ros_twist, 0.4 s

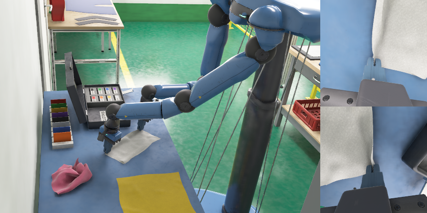R 436 -177 24, 10 -12 -99, 66 -73 16, 2. L 626 -6 25, 11 -12 -99, -66 73 -16, 2. Base. Camera 792 1426 1102, -23 -83 -50, -97 23 8

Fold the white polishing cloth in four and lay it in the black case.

right_twist: {linear: {x: 0.006, y: -0.008, z: -0.007}, angular: {x: 0.02, y: 0.01, z: 0.00}}
right_gripper: {position: 0.004}
left_twist: {linear: {x: 0.004, y: -0.005, z: -0.007}, angular: {x: 0.00, y: 0.00, z: 0.00}}
left_gripper: {position: 0.004}
cmd_vel: {linear: {x: 0.000, y: 0.000}, angular: {z: 0.000}}
